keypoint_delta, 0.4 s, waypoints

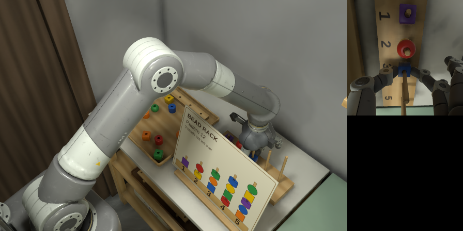R 219 1053 690, 4 100 3, 75 -5 66, 23, tips 0 -26 175, 30 95 176, 0 20 177, -30 95 176. Base. Camera 1116, -4 77 64, 100 5 0

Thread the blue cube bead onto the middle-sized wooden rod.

R501500500493500496503500505t500496500i500500500m500504500r500500500 B501500500
